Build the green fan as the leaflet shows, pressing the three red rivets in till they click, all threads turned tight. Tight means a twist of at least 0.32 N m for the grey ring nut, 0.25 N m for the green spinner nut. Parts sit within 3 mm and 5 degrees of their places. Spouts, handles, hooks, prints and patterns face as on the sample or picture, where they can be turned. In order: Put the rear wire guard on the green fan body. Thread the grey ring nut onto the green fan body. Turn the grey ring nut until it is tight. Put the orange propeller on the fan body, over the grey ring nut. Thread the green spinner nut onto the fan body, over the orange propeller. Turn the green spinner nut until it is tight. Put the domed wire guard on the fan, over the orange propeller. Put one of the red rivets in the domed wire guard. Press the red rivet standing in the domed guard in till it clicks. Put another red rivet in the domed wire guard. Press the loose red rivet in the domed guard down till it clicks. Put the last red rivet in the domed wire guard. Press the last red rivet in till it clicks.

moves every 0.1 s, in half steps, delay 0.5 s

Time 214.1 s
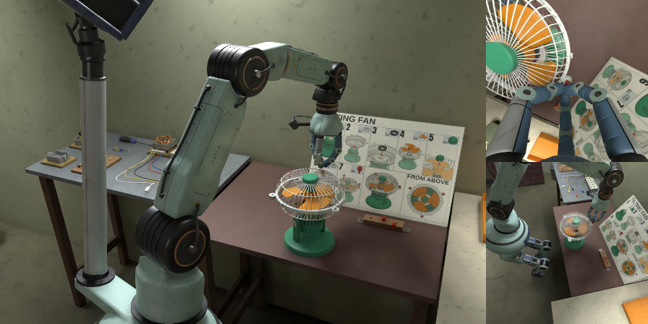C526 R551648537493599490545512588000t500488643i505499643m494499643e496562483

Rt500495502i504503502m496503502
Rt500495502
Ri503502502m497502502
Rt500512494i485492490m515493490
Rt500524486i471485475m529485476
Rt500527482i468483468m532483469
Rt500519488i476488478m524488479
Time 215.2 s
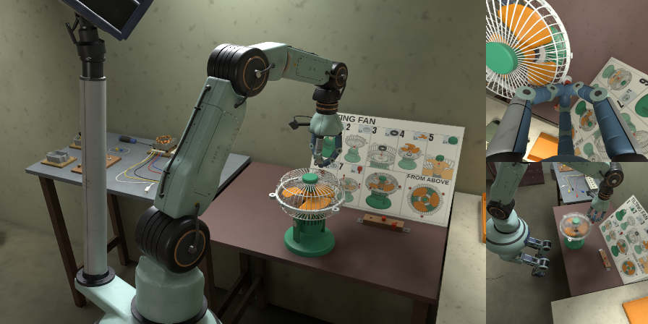C526 R551648537493599490545512588000t500489643i505498642m495499641e496562483

R500498500t500495502i506503503m494503503
R500492500500498500500t500494502i510505503m490505503
R500492500t500494502i512509503m488508503
R498496499i511509502m489509502
Ri506506501m494506501
Ri502503500m498503500
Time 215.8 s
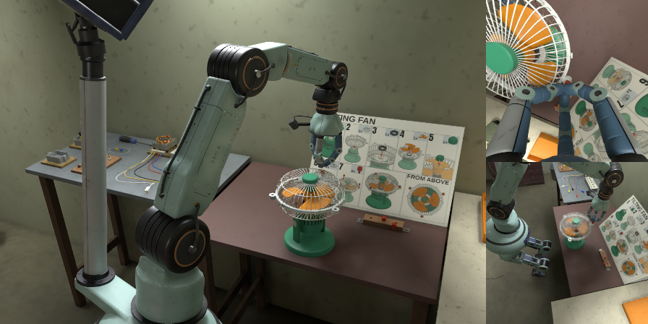C526 R551648537493599490545512588002t500486643i507499643m493499642e496562483

Rt500501500i499501500m501501500
hold
Rt500501500m502500500
Ri499500500
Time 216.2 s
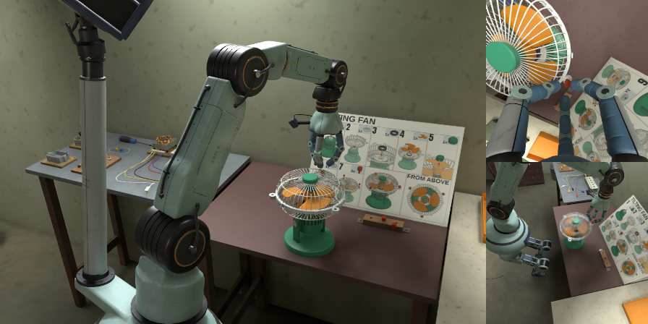C526 R551647537493599490544512589020t500480646i516505646m483505646e496561483

Ri499500500
Rt500503500i496498500m503499500
Rt500504500i496498500
Ri496498500m503499501
Rt500504501i495498500m504499501
Rt500504500i495498500m504498500
Rt500504500i495498500m505497500
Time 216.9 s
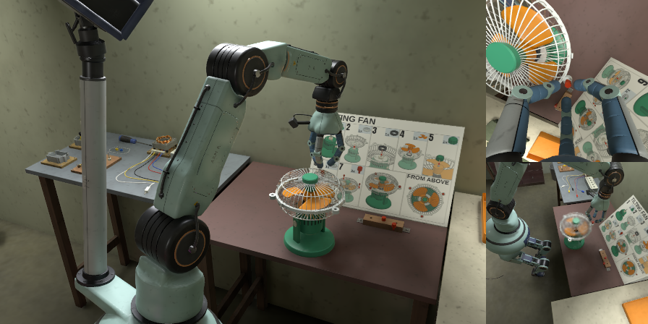C526 R551647537493599489544512589025t500480646i519510647m482509646e496561483

Rt500505500i495498500m505497500
Rt500505500i495497500m505497500
Rt500505500i495497499m505497499
Rt500505500i495497500m505497500
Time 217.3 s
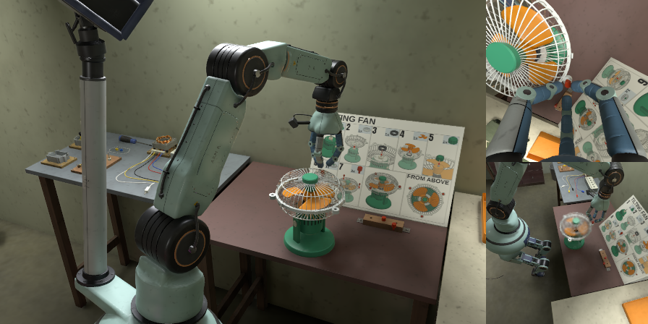C526 R551647537493599489544512589018t500484646i515508647m484509647e496561483

Rt500505500i496498500m505497500
Rt500504498i494497497m505497497
Rt500505497i493496496m507496496
Rt500506497
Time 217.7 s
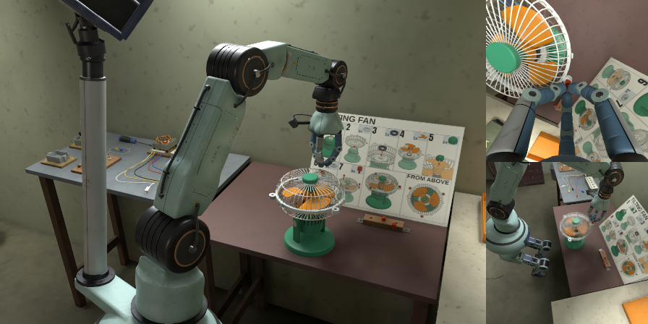C526 R551647537493599489544512589004t500490647i508505647m491505647e496561483

Ri493496497
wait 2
R502506501
R503514499
R501518498
R500516500t500505498i494496496
R500512500
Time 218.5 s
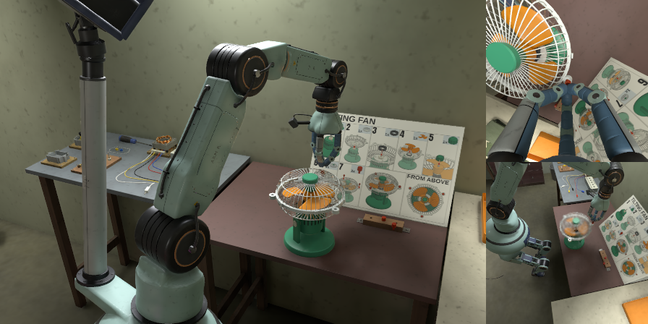C526 R551647537493599489544512589000t500493647i506504648m493504647e496561483

R500510500
R499514497i494497497
R499518497t500504497
R500518496i494497497
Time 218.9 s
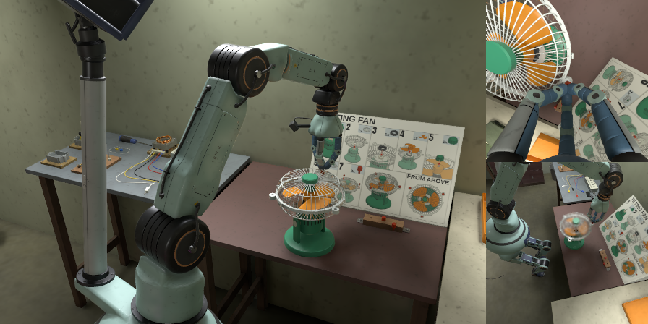C526 R551649537493599489544512589000t500493647i506504648m493504647e496562483

hold
hold
hold
R501514494502500501500
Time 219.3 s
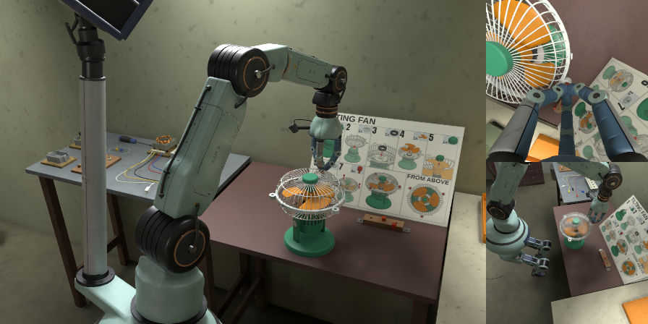C526 R551651537494599490544512589000t500493647i506504647m493504647e496562483

R501514494506500501500
R502514492508500502500
R502514492508500502500t500509496i487493493m512493493
Rt500513493i482490489m517490489
R501514494500500500500t500514492i481489487m518489488
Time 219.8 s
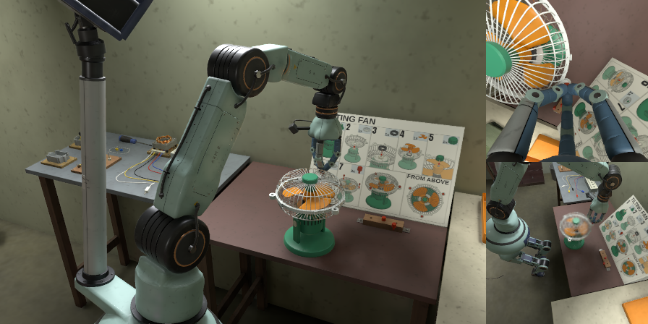C526 R551651537494599491544511589000t500493647i507504647m494504647e496562483

Rt500514492i480488486m519488487
Rt500515492i479488486
Rt500516491i478487485m520487485
R500510496499500497500t500517491i477487484m521487485
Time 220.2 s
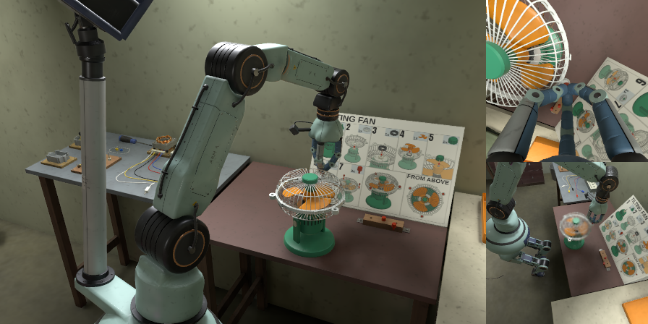C526 R551651537493600498544505589000t500494646i507504647m494504647e495560481

R500506496502500496500t500517490i476486483m522486484
Rt500518489i475485482m523486482
R502504496t500519488i475485481m524485481
R503504495498500499500i474484479m525485480
R503506495t500520487i473484478m525484479
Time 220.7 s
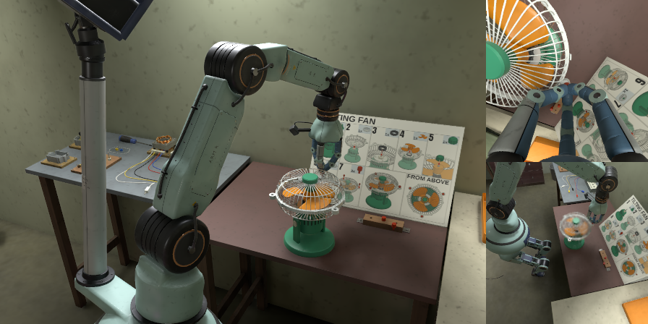C526 R551651537494600498544504589000t500495646i506504647m494504647e495560480

Rt500521486i472483477m526484478
Rt500522486i471483476m527483477
Rt500522485i470482475m528483476
Rt500523484i470482474m529482475
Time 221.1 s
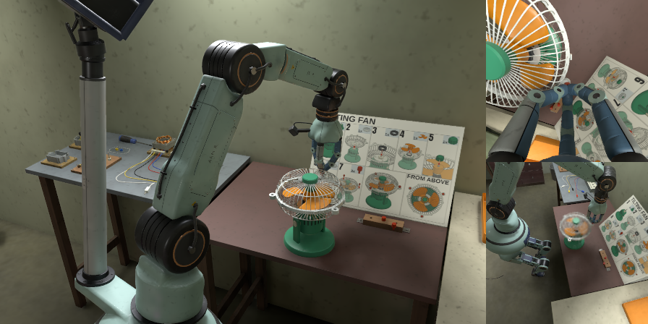C526 R551651537495600500544503590000t500495646i506504647m495504647e494559479

R502506496t500524484i469482473m529482474
R502504496498500499500t500524483i468481472m530481473
R501502498497500496500t500522484i470482474m528482475
R503502499t500516490i477487483m521487484
Rt500509494i485492490m513492491
R504502497t500503498i493497497m505497497
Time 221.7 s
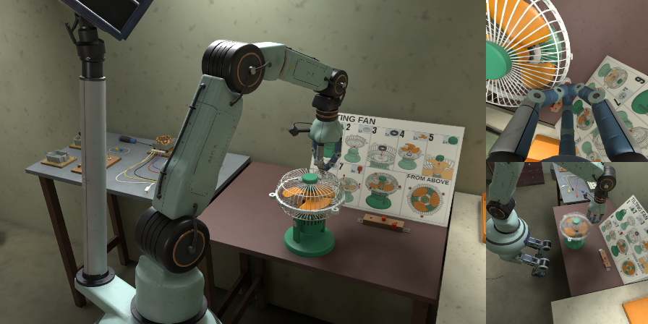C526 R551651536495600500544502590000t500495646i506504647m495504647e494559479

R504502497t500502498i495498497m503499497
Rt500502498i495499497m504499497
R501500498
R500494500
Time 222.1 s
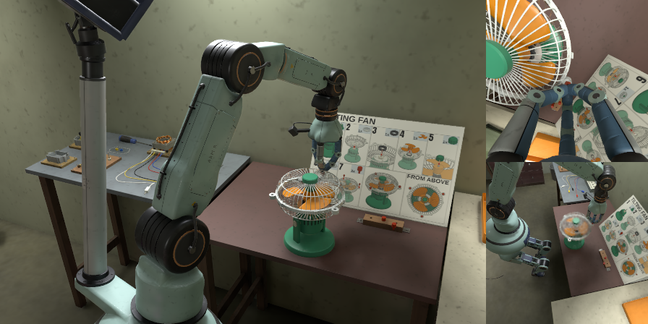C526 R552651536497600499544503590000t500495646i505504647m495504647e494558479

R499488502m504498498
R496482503
R496482503
R497488501
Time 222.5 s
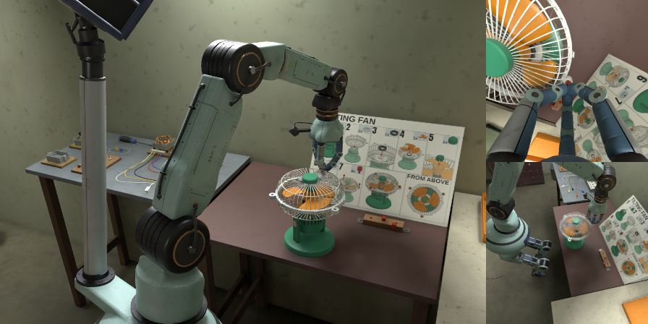C526 R552651536497600499545503590000t500493646i506504647m493504646e494558479

hold
hold
hold
Rt500502499i496498498
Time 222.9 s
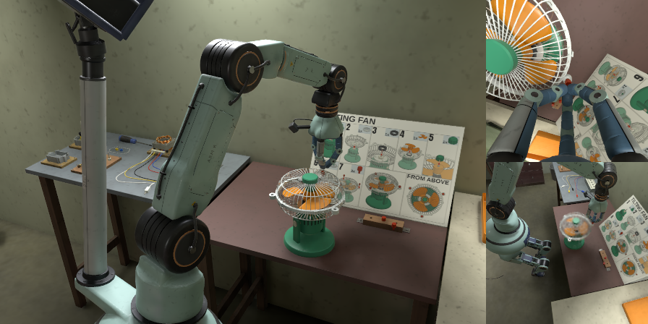C526 R552648536497600498544503590000t500493646i506504647m493505646e493558479

Rt500499499i500501499m500500499
Rt500495500i504503500m497502500
Rt500494500i505504500m496503500
Rt500496501
Ri502501501
Rt500501500m499500500
Rt500501500i499499500
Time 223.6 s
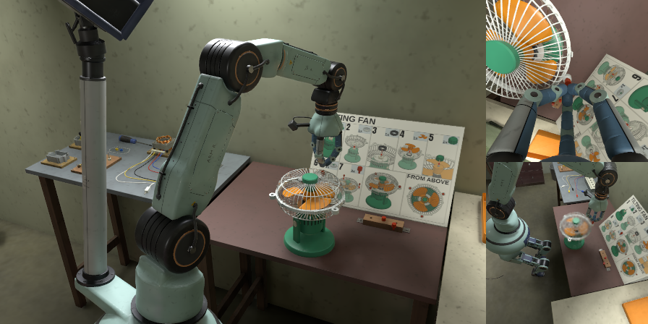C526 R551647536497600498544503590001t500492646i507505647m493505646e493558478

Rm500499500
Rm501499500
hold
R500500500500514500500i499499499
R500500500498540499500t500501500m501499500
R500500500498566499500
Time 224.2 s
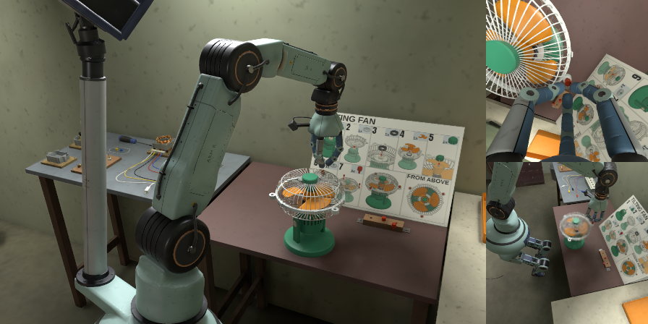C526 R551647536497600498544503590009t500488646i511507647m489507646e493558478

R500500500498586499500i500499500
R500502500498596499500
R502502501496602498500
R502502501496604498500
R500502500496602498500
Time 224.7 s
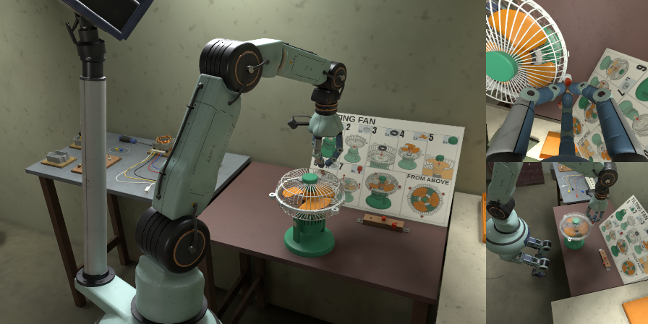C526 R551647536497600498556503583007t500488646i510507646m490506646e493558478

R500500500496604498500
R500500500496602498500
R500502500497602496500
R500502500497602496500
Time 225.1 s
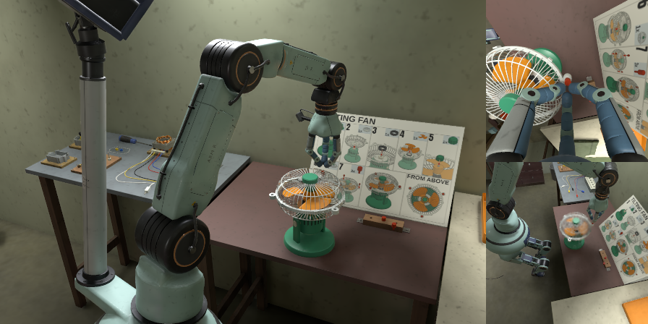C526 R552647536497600497599503516006t500489646i510506646m491506646e493558479

R497502501497602496500
R499502502497604496500
R500500500495602496500
R500500500495598496500
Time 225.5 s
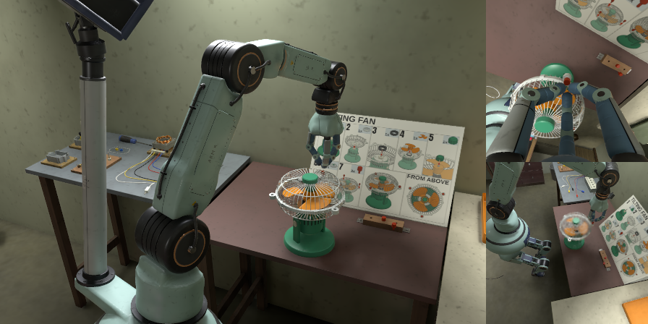C526 R552647536496600496581500441006t500489646i510506646m491506646e494559479

R500502500497588496500
R500500500499568497500
R500500500498544499500
R500500500498518499500
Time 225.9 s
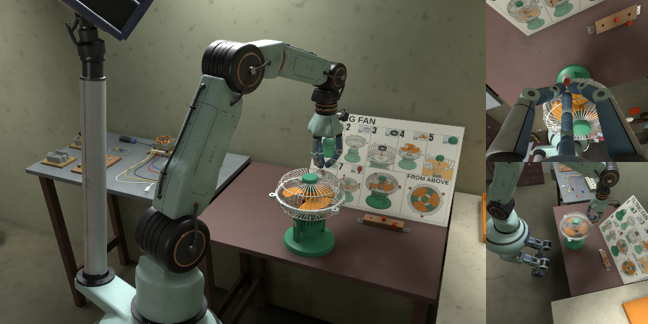C526 R551647536496600495516496401006t500489646i510506646m491506646e494559480

hold
hold
R500508504496500503500
R501514507491500505500
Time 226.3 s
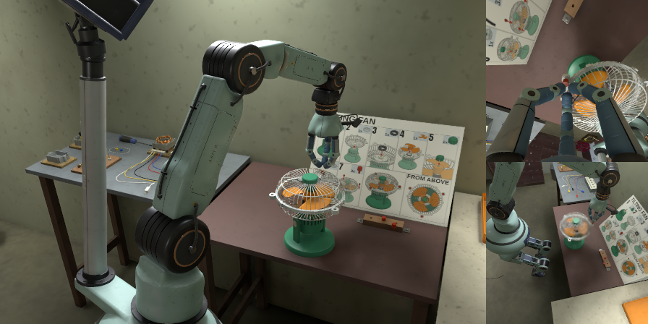C526 R551647536496600494458493410006t500489646i510506646m491506646e494559480

R502516505
R502514501497498501500
R499510497
R500506500
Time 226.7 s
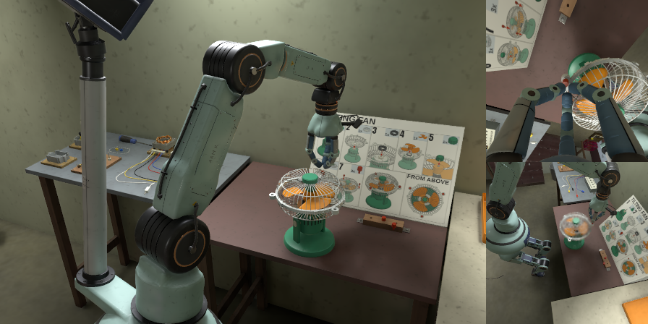C526 R551648536496600493454492412006t500489646i510506646m491506646e494559480

R500504500
hold
R498504499
R498508499
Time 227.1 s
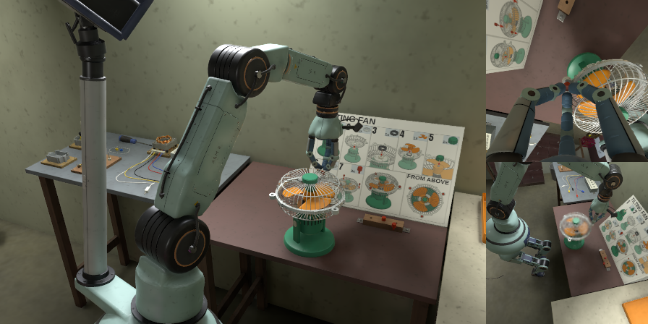C526 R552651537494599489454488412006t500489646i510506646m491506646e497562483

hold
R501506498m499500501
Rt500500501
hold
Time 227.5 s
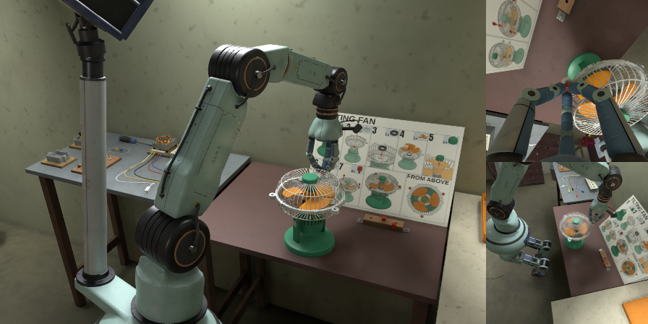C526 R551652537494599489455488412006t500489646i510506646m491505646e497562483

Rm499501501
R498508499
R499512497
R499514497
R499516497i500500501
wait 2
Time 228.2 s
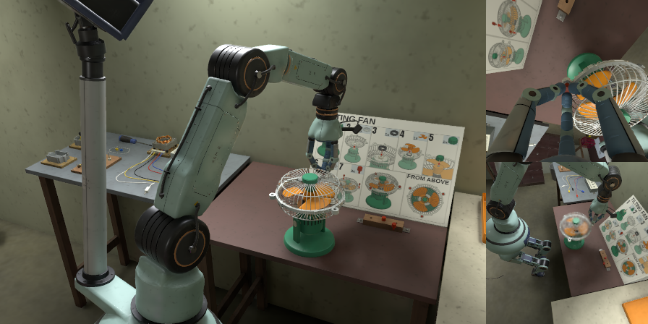C526 R551652537494599490455488412006t500489647i510506646m491505647e497562483

Ri500499501
Rt500499500
R499518497
R499522497
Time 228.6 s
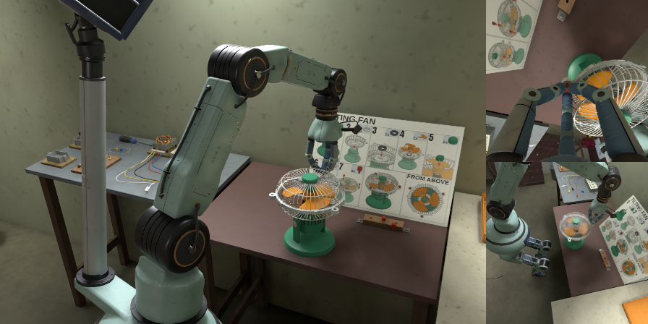C526 R551652537494599490455488412006t500489647i510506646m490506647e496562483

R502524496i500499500
R502524496
Rm501500500
hold
Rm502499500
Ri501498500m503499500
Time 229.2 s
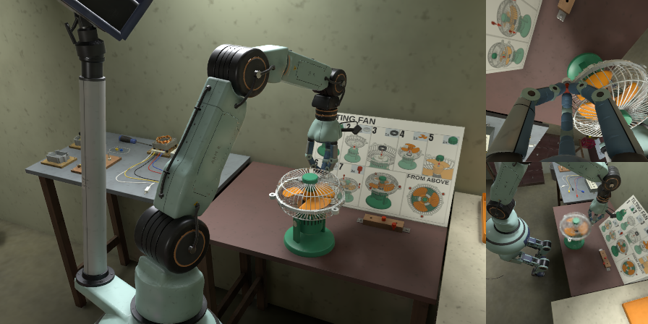C526 R551652537494599490455488412006t500489646i509506647m490506647e497562483

hold
R503514499
R503510499t500501500i499498500
R503508499t500504498i494496497m506497497
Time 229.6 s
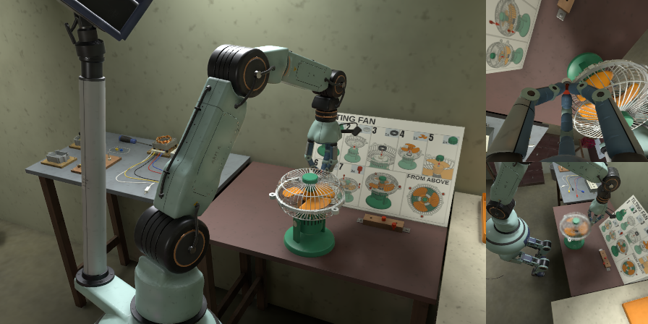C526 R551653537494599490455488412008t500488646i510506647m488506646e497562483

R503506499499500502500t500507496i490494494m510495495
R505506498503500508500t500507496
R506506496505500512500
R506504496505500507500t500509496i488493493m512493493
Rt500511495i487492492m514492492
R503506499i486491491m515492492
hold
Rt500510495i488492492m513493493
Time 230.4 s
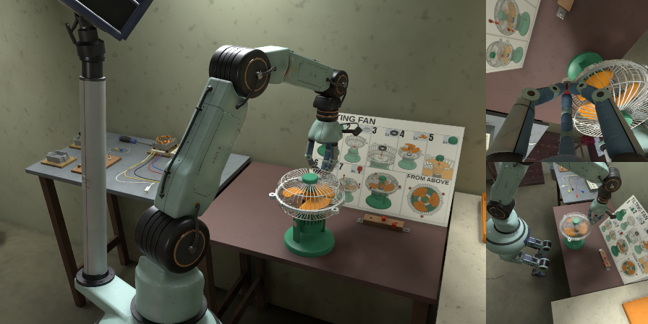C526 R551653537491599490455487412006t500489646i509505646m489506646e498563483

R501504498
R501502498499500502500t500509496i489493493m512494494
R503502499500500504500t500508496
R504502500503500508500
R505502498502500510500i490493494m511494494
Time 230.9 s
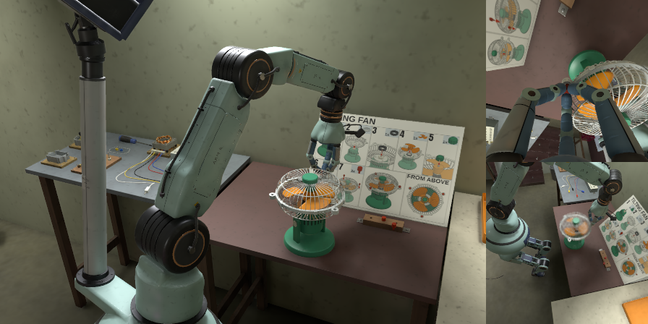C526 R552653536488599493455488411005t500490646i508505646m489505646e499563483

R505502498502500510500t500507496
Ri491494495m510495495
Rt500507497
hold
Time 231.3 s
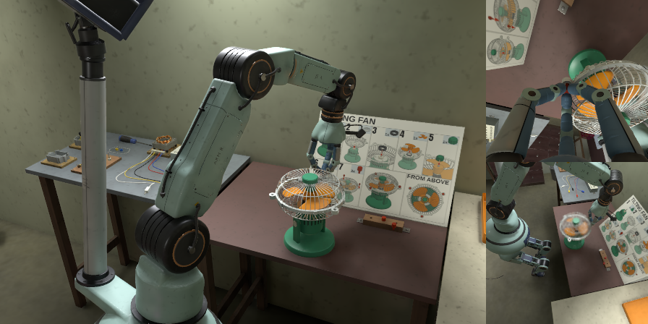C526 R552653536485599493456487411005t500490646i508505646m489506646e499563483

hold
Rt500504498i495497497m506497497
Rt500500499i500499500m501500500
R503502499t500498500i502501500m498501500
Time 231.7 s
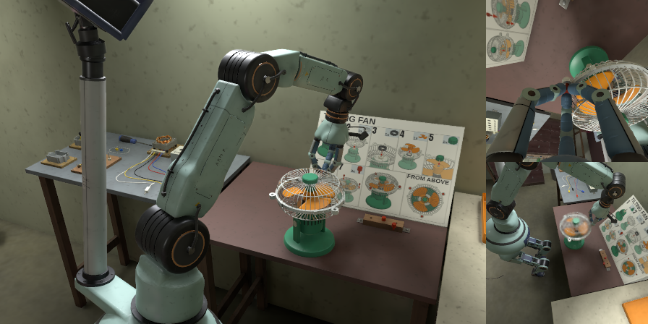C526 R552653536480598495456486411006t500489646i508505646m489505646e502565484

Rt500496500i503502500m497502500
hold
Ri502501500
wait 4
R500498500
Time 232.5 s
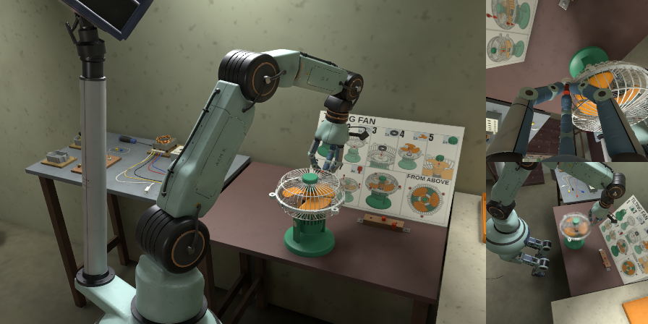C526 R552653536480598495456486411013t500486646i511507646m486507646e502565484

R500492500
R497486501500502496500
R496480503501502485500i502501500m501500500
R496478505502500479500t500499500
R494480504502500479500
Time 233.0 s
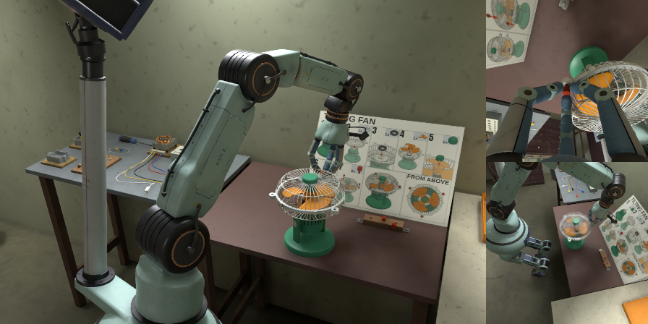C526 R552653536480598495456486411014t500485646i512508646m485508646e502565484

R496488503501500485500
Ri501500500
R502498501499500497500m499501500
Rt500499500
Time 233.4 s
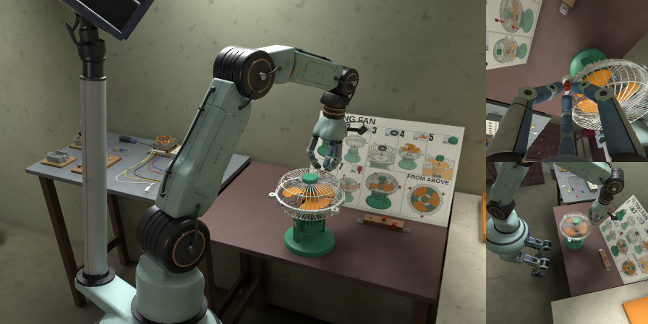C526 R552650537487599495455490411015t500485646i512508646m486508646e499563482

hold
R505504512
R516510530503500499500
R522526537
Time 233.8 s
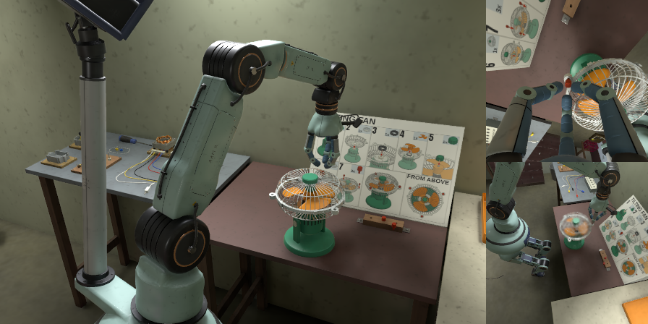C526 R552647537496600496454494411016t500484646i514508646m486508646e494559480

R517546528503500499500
R508560515
R502566505
R500568500
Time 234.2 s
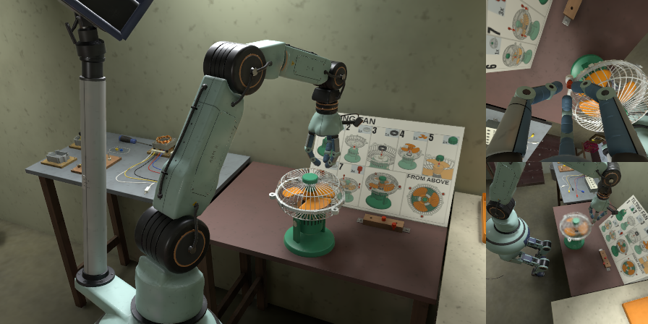C526 R553648539497600496454495411017t500483646i514508646m485508646e495560481

R499570497
R499560497
R498546499
R500528500
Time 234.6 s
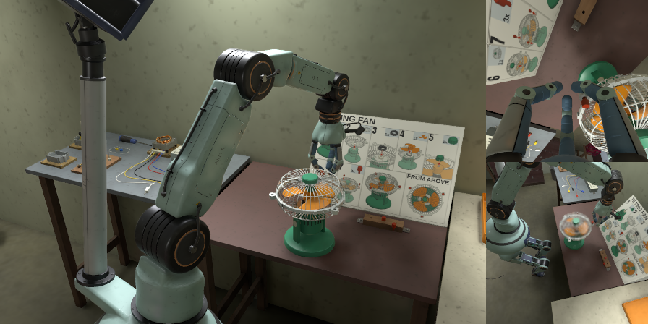C526 R556658544497600497454496411017t500483646i514508646m485509646e499565486

R500516500
R500512500
R500510500
R500508500
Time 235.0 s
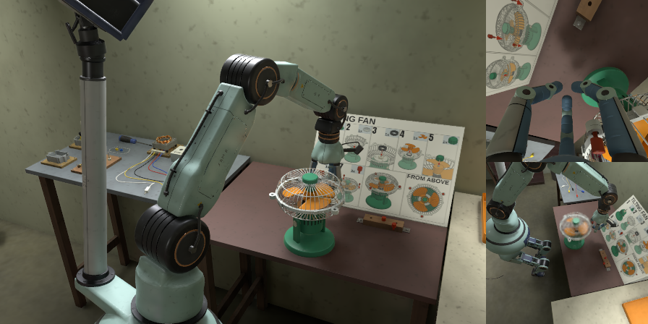C526 R555673544497600497454496411017t500483646i514508646m485509646e502569489

hold
hold
R500502500
R500504500
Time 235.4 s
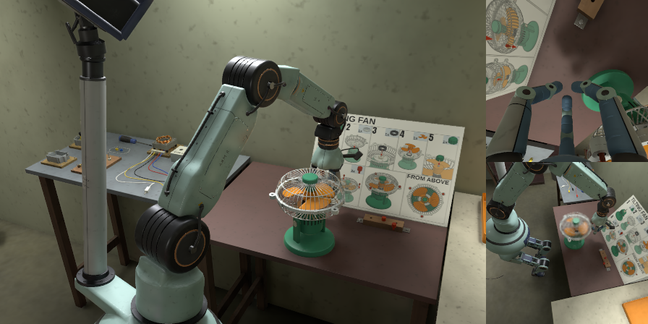C526 R555676544497600497454496411017t500483646i514508646m485509646e503570490

R502506501
R503506499
R501506498
hold
R500506500
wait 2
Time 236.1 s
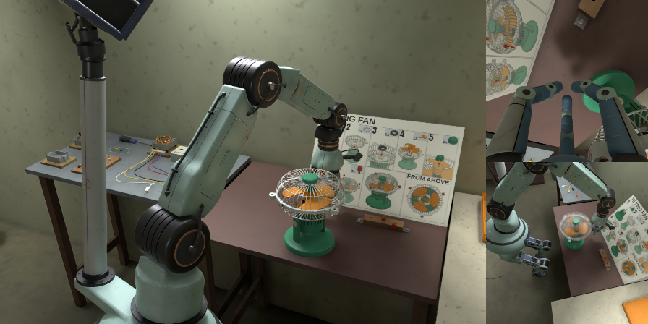C526 R555677544497600497454496411017t500483646i514508646m485509646e504571491

R500508500
R501512498
R501514498
R503516499
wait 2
